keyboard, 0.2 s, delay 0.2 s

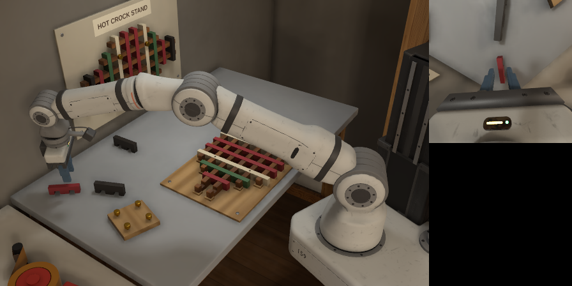R -407 796 1045, -1 99 17, 3 17 -99, 27. Base. Camera 1671, -1 56 83, 100 2 0

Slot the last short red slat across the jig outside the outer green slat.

> a1
